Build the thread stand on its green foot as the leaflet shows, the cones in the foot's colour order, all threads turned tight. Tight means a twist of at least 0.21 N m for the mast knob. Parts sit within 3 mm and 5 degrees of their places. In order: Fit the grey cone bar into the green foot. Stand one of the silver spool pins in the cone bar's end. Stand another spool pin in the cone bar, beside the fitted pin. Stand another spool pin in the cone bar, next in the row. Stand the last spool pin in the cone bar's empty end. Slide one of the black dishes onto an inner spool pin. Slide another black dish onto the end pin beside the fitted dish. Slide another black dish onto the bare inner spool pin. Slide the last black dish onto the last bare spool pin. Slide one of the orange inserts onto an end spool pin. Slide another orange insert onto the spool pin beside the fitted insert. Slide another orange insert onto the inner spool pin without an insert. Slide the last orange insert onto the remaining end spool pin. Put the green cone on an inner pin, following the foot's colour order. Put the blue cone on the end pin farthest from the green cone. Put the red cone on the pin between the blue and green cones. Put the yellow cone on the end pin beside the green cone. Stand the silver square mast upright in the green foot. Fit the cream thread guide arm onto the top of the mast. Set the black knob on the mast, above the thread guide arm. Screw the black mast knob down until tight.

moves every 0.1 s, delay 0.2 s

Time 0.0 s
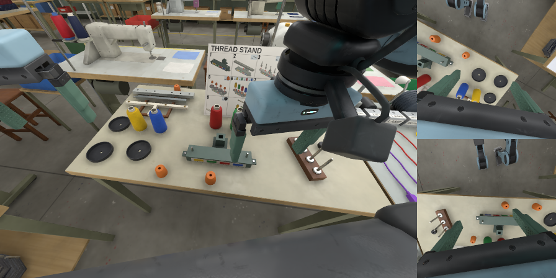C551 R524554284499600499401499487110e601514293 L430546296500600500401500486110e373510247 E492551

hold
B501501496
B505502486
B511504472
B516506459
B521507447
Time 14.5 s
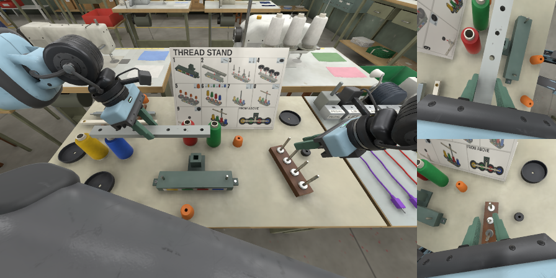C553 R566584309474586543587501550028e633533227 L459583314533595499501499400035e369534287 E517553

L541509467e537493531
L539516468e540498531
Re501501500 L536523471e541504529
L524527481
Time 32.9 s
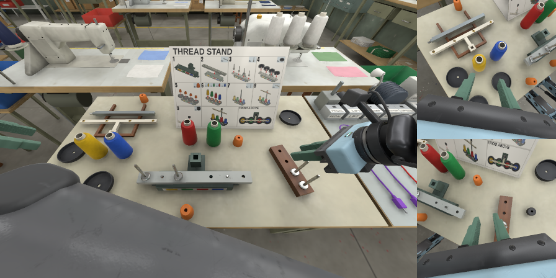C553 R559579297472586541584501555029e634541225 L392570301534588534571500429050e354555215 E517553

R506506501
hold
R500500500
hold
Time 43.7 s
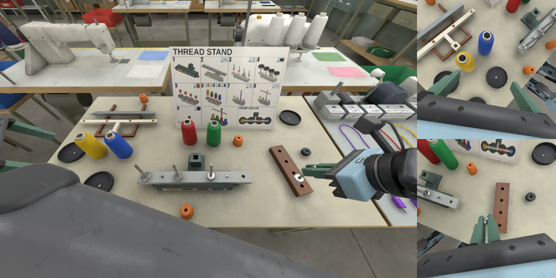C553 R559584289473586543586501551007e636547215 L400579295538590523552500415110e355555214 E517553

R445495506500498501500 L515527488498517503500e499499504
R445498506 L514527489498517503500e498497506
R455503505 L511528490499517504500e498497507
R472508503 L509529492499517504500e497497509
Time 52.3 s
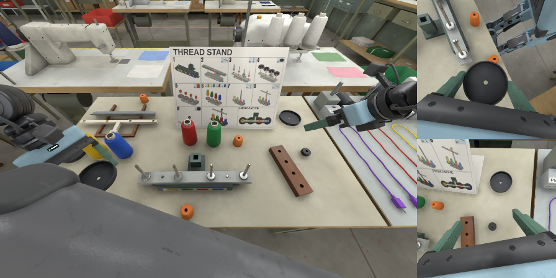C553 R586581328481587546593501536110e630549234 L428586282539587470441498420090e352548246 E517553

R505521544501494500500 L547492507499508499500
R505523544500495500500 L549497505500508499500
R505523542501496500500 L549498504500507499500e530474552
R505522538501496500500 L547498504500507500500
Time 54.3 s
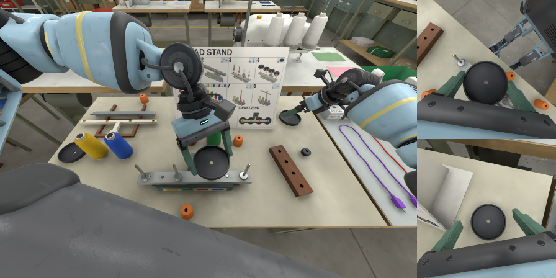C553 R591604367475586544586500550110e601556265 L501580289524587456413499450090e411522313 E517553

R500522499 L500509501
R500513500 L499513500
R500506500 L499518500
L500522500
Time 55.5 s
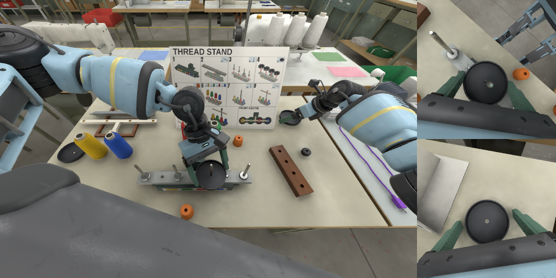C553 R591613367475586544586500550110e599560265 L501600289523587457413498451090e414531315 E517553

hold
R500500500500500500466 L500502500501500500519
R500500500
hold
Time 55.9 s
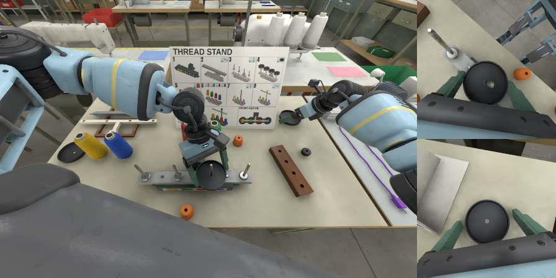C553 R591613367475586544586500550110e599560266 L501601289523587457413498451091e414531315 E517553

hold
R500497500 L500496500
R499489498500499500500 L499485500500499500500
R498480493 L495475500500498501500
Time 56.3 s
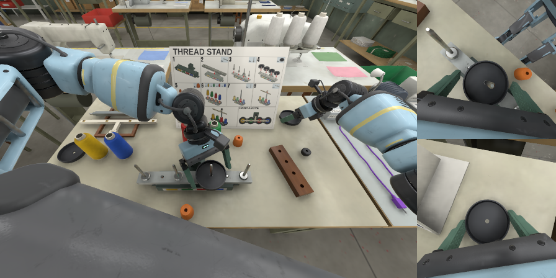C553 R591613367475586544586500550091e599560265 L501601289523588458413499451109e414531315 E517553

R495475481500498500500 L484473499500498501500
R492474472500498500500 L474474498501497500500
R489475463500497500500 L463480497501496500500e460490482
R486477457500496500500 L453488497501495501500e449493475
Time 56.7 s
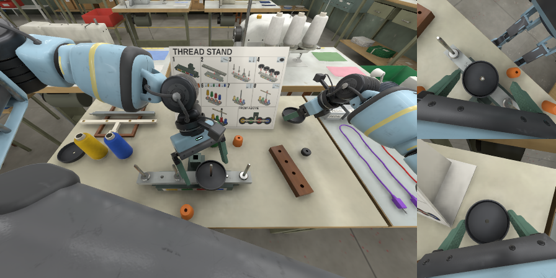C553 R589604361474586543585500552091e606558261 L496591289523588459415498448109e409527313 E517553

R483479453499496500500e530492466 L447496497501494502500
R480481454499496501500 L447501497501494502500
R475480457500496501500 L447503497501494501500
R471483458499496500500 L446505497501494502500
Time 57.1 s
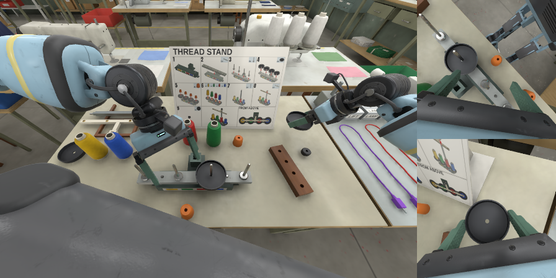C553 R583595343472586542583500556091e620556247 L476587287526589463419499441109e389525303 E517553

R466483461499495500500 L445506497502494502500
R463484464500495501500 L446506497502494502500
R461486466500496500500 L446506498502493502500
R458486468499496500500 L446506498501493502500
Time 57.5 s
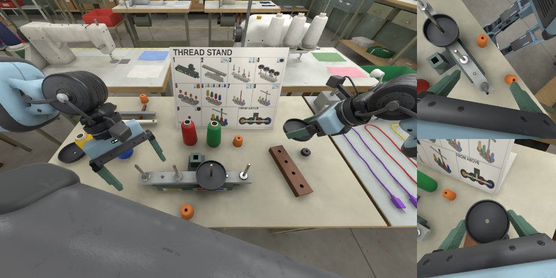C553 R570588325469586540579500561091e627553238 L453589286528590467425499434109e366533283 E517553

R457487470499495500500e497493508 L446506497501494502500e479527439
R457488471500495501500e495492511 L446507497501494503500e487527441
R457488471500496500500 L446507497501493503500e492524443
R456489471499496500500 L445507497501493502500e497521445
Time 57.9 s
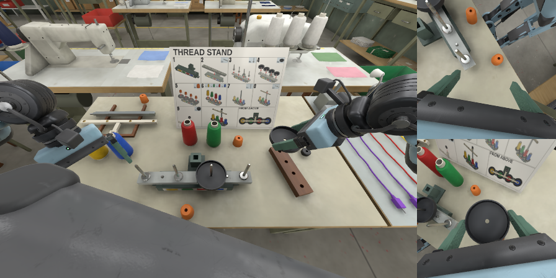C553 R552582311466586538575500566091e627551238 L430591284530591472432499426109e354544255 E517553

R456491471499497500500 L446508496501494502500e501514452
R456494471500497500500 L445509496501494503500e502501457
R465499477500497500500 L446510495501494503500e502490460
R477505485 L446510495501494503500e503490465
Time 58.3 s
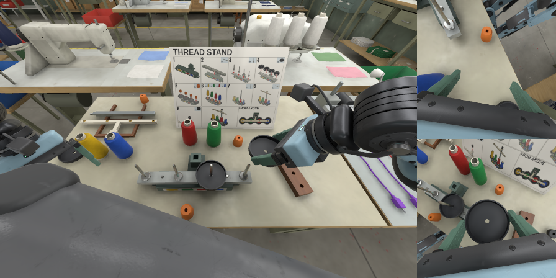C553 R532577298465587536572500570091e622548246 L407594283530592476440499420109e352554231 E517553

R489505493500499501500 L447512494501495502500e504491471
R497503497 L448515494501495502500e505487478
R500500500 L459517496501496502500
L473518497
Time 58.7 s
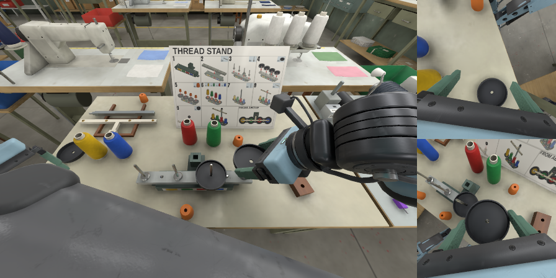C553 R524578292463586534570501572091e617548253 L383598280530593480447499415109e353549216 E517553

L487514499500499501500
hold
hold
L500500500
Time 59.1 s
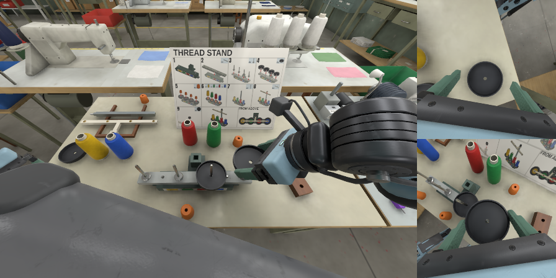C553 R524579292463586534570501572091e617549252 L373606279529594482450499413109e354548212 E517553

hold
R500501500 L500504500
R500503500 L501514500
R500506499 L501522500e500504503
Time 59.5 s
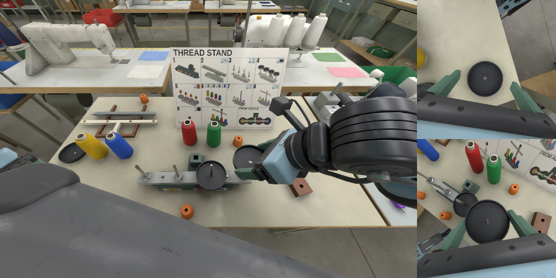C553 R524579292463586535570501572091e617549252 L373606279529594482450499413109e354548212 E517553

R499509499 L500521500e500505503
R500513500 L500514500
R500518500
R500522500 L500501500
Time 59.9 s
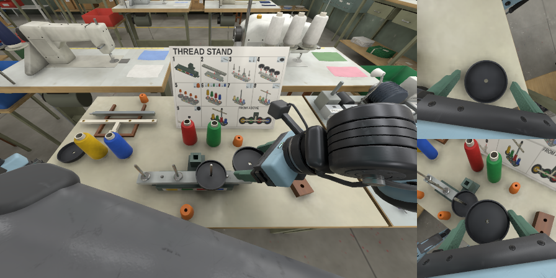C553 R524582292463586535570501572091e617551252 L374613279529594482450499413109e354548213 E517553

R500524500
R500524500
R500524500
R500522500e500509495
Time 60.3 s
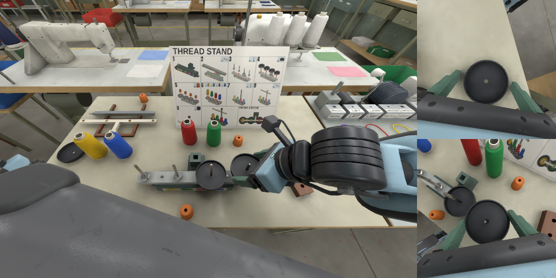C553 R523591292463586534570501572091e617556251 L374614279529594482450499413109e354548213 E517553

R500516500
R500509500
R500504500
hold
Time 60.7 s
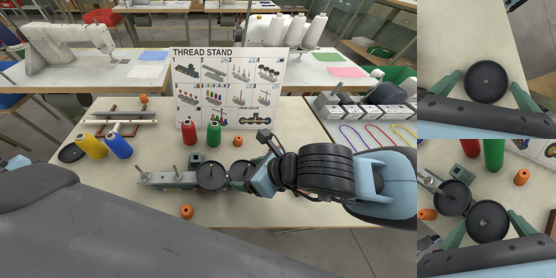C553 R524600292463586535570501572091e617561249 L374614279529594482450499413109e354548213 E517553

L500500500
hold
R500501499500500499513 L500500500500500499466
hold
R500500500500500500500
hold
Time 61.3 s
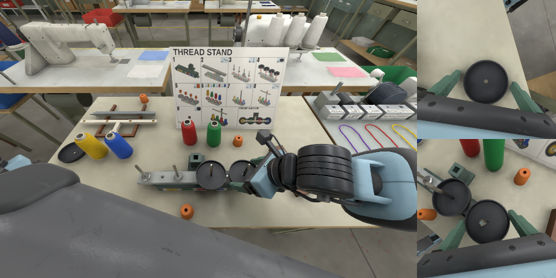C553 R524600292464586535570501572100e617562248 L374614279530594482450499413103e354548213 E517553

R500497500 L500497500
R500488500 L501487500e500500498
R503477501500502500500 L503475501e500499498
R512468503500505500500 L509463503e499497501
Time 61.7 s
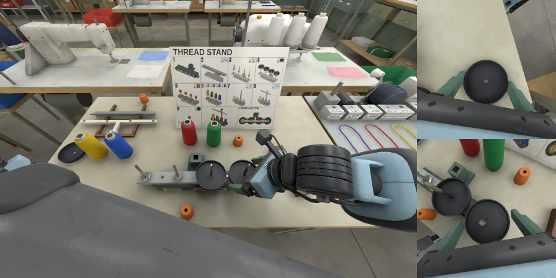C553 R524600292464586535570501572104e617561249 L374614279530594482450499413090e354548213 E517553

R522463505500508500500 L517456506
R533466506499510500500 L527459508e496497513
R540472508499511500500 L535467511
R544477509500511500500 L541475514e495486525
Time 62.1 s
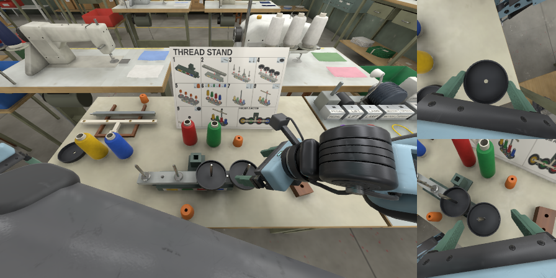C553 R529587293466586537575501566104e620554248 L378599280530594482450499413090e354547213 E517553

R546480509500512500500 L546482514
R548482510500513500500 L549488514
R548485510500512499500 L549491514
R549487509500512499500 L549493513
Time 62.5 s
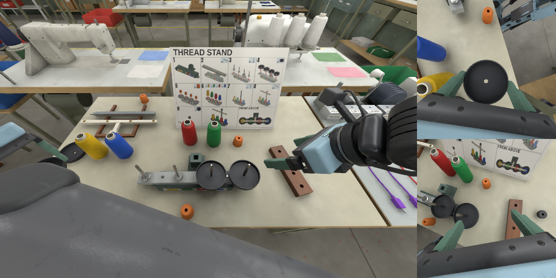C553 R548576297473587542585502552104e628547236 L395587286529594482450499413090e351543224 E517553

R549488509500511500500 L550493511500500500500e502498546
R549491509500510500500e509493475 L551492508e504499549
R545495509500509500500e507494478 L551492507
R530501506500506500500 L550493504
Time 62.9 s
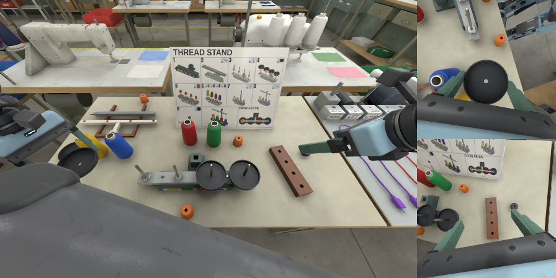C553 R569570301481587546593501537104e634544224 L416584291529594482450498413090e351541243 E517553

R516505503500503499500 L551493502
R506504501500502499500 L552492499
L551492497
Re500499500 L551493495e530491550
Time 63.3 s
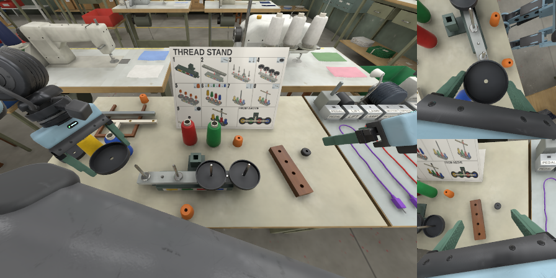C553 R583569304485587547596501528104e636543217 L439580293528594482450498413090e357539265 E517553

L551495494e535489548
L551497494
L546500495
L532505497
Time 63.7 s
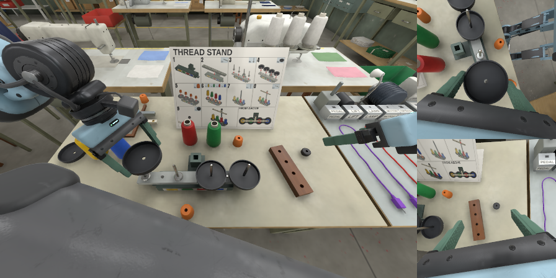C553 R584570304486587548596501527104e636543217 L461578291528594482450498413090e370535288 E517553

L518508498
L507506499
hold
hold
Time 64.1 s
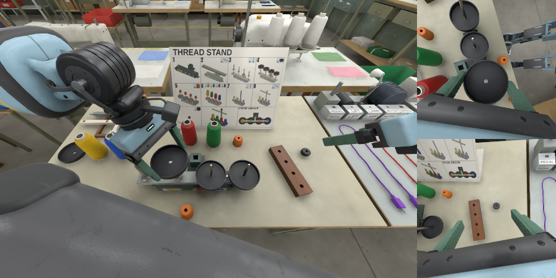C553 R583570304486587548596501527104e636543217 L476580289528594482450499413090e384535301 E517553

L499502501
L499505501
L499508500
L499510500
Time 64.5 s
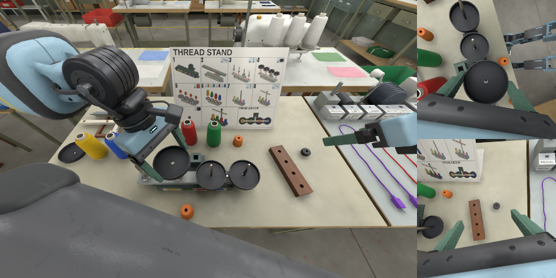C553 R583570304486587548596501527104e636543217 L476580290528594483450499413090e384535301 E517553

L500516500
L500522499501500500500e501505500
L500524499
L500523500
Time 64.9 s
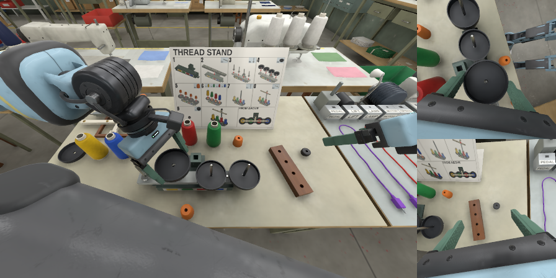C553 R583570304486587548596501527104e636543217 L476585290528594482450499413090e384537301 E517553

L500524500
L500523500
L500517500
L500510500
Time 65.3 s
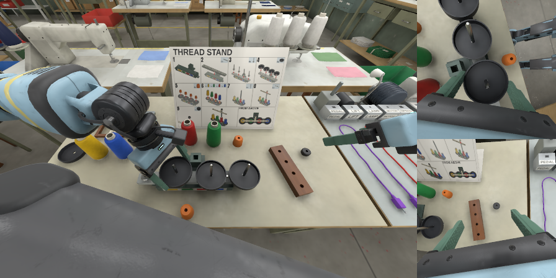C553 R583570304486587548596501527104e636543217 L476596289528594483450499413090e383541301 E517553

L500505500
hold
hold
L500501500500500501520
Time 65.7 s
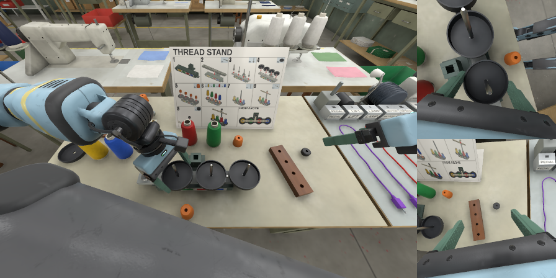C553 R583570304486587548596501527104e636543217 L476601289528594483450499413090e384544301 E517553

hold
L500501500500500500500
hold
L499494500
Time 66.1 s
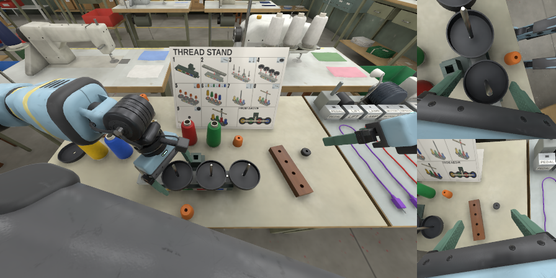C553 R583570304486587548596501527104e636543217 L476601289528595483450499413110e384544301 E517553

L498484501
L489478503
L474477507499500499500
L461479511
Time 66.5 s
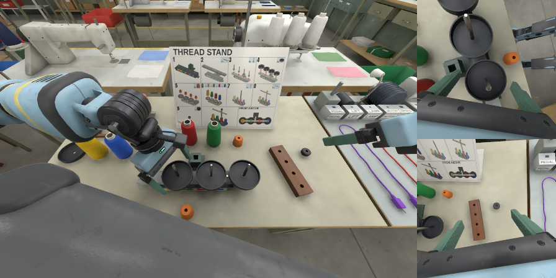C553 R583570304486587548596501527104e636543217 L475597290528595483450499413110e383543300 E517553

L454484512499500499500
L452487513499500499500
L452490513499500498500
L450491514499500498500
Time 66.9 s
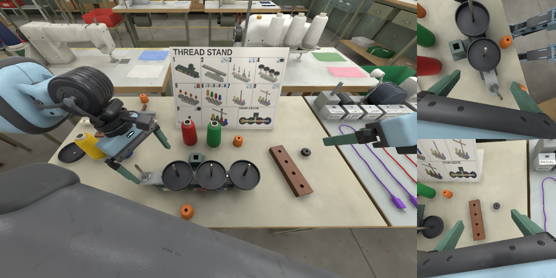C553 R583570304486587548596501527104e636543217 L458588294530594482450499413110e369540287 E517553

L451492513499500499500
L451492513499500499500
L451491514498500499500
L451491514498500498500e491502475
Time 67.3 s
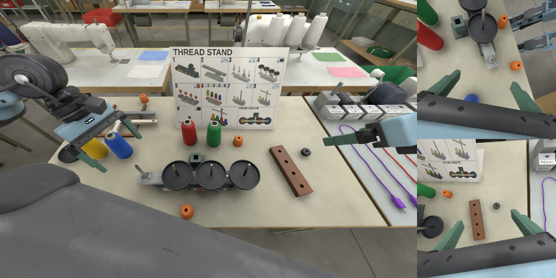C553 R583570304486587548596501527104e636543217 L437584300533592480451499413110e357539267 E517553

L451492513e493503479
L450492513499500499500e495502483
L450491514499500498500e497501489
L451493514
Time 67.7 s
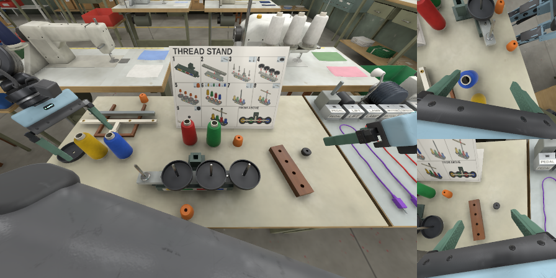C553 R583569304486587548596501527104e636543217 L412580307536591478451499413110e353540253 E517553

L452494514499500499500
L451498514498500499500
L451506514498501499500
L456518513499501499500
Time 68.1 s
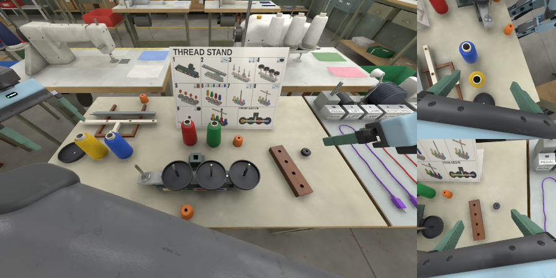C553 R583570304486587548596501527104e636543217 L393577312539589476451499413110e352540251 E517553

L463530511499500499500
L472540508
L482547505500500499500
L490545503
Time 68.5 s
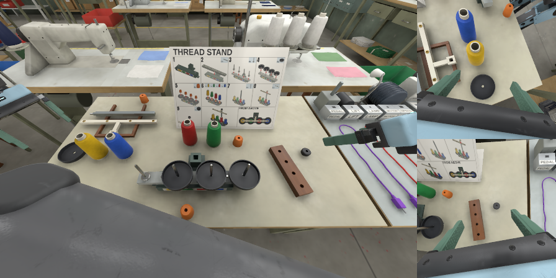C553 R583570304486587548596501527104e636543217 L375586317542587474450498413110e353540253 E517553

L496537502499500500500
L499523501
L500510500
hold
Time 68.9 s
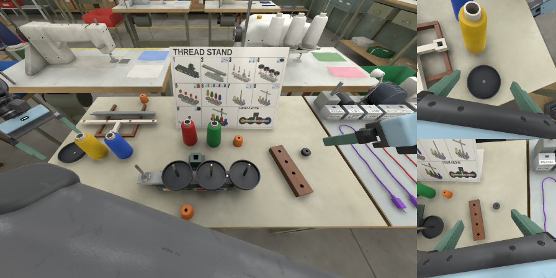C553 R583570304486587548596501527104e636543217 L372604318543586473450498413110e354540257 E517553

hold
hold
L501512501501500499500
L501523500
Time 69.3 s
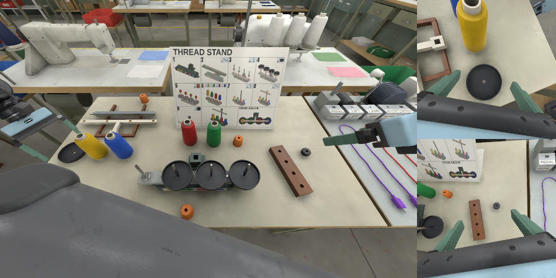C553 R583570304486587548596501527104e636543217 L372605318543586473450498413110e354540257 E517553

L501522500
L501515500
L500507500
hold
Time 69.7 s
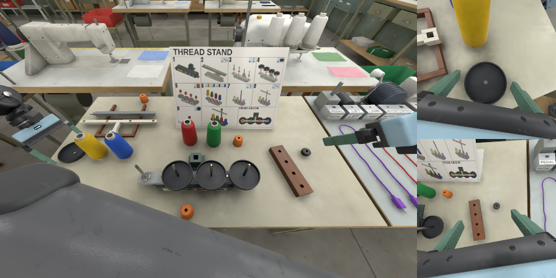C553 R583570304486587548596501527104e636543217 L372613318543586474450499413110e354541259 E517553

hold
hold
R500500500500500500460 L500500500500499500465
R500500500500500500460
R500500500500500500461 L500500500500500500500
